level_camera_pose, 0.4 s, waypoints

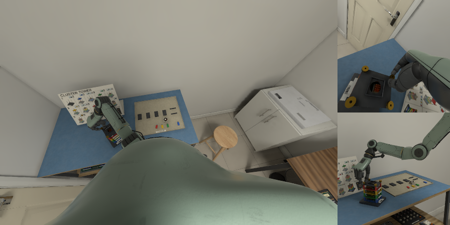R -510 784 352, -1 100 1, -90 -1 -44, 3, tips 20 40 147, 21 73 149, 8 52 86, -13 49 76. Base. Camera 941, 0 85 53, 100 0 0
R373696338499600501410499456003t500500500i500500500m500500500r500500500 B500500500

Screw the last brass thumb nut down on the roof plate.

R373696338499600500410500457000t501510497i502488497m500500493r500502494
